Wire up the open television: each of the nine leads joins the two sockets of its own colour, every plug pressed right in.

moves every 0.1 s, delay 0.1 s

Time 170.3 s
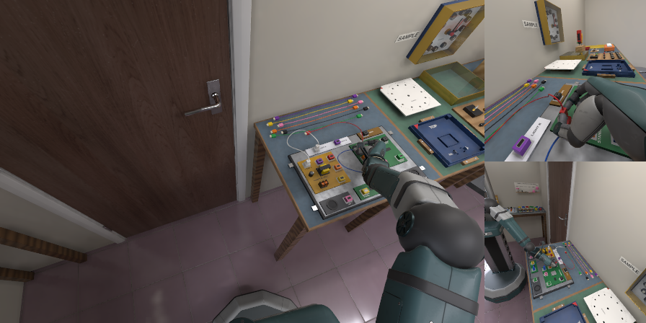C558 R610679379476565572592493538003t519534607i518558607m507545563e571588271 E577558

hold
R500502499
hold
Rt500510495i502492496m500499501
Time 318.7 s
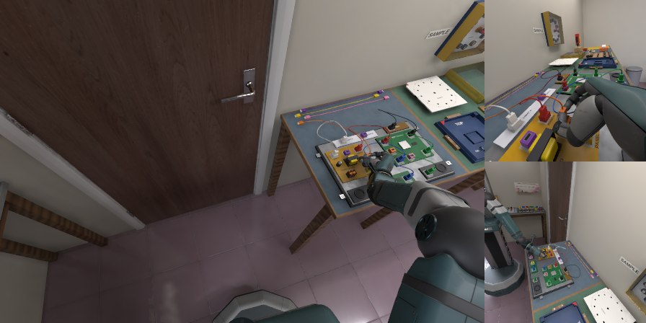C558 R614680367480564574594491533002t521534607i518558608m506545563e574582268 E577558

R499507500
R500508500
R500508500
R500508500
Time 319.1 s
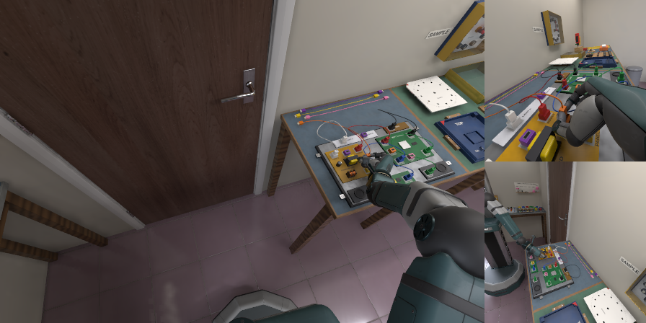C558 R614681367480564574594491533002t522535607i518558608m506545563e574583268 E577558

hold
hold
R500503500t499514493i503487493
R500500500t501500500i500499500
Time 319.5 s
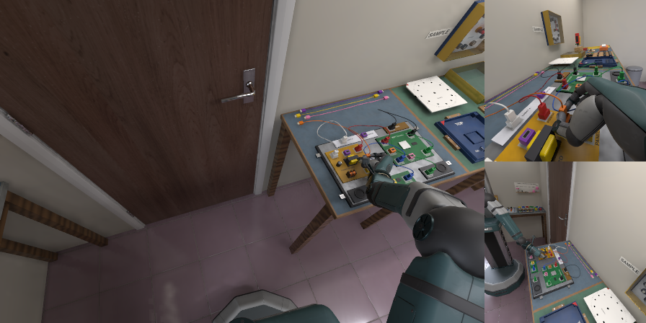C558 R614681367480564574594491533002t522535607i518559608m506545563e574583269 E577558

R501499501t500498500i499502500
R501498501t500496501i496504500
R500496500t500496501
R499492500t500497500i499502499
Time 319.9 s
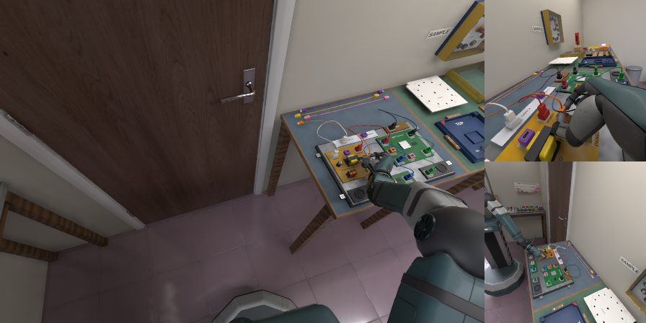C558 R614681367480564574594492533006t522532607i519561609m506545563e574583268 E577558

R499489501i499501499
R499487501t500498499
R500491501t499500499i499501500m500499503
R500497501t498501500i500501500m500500506
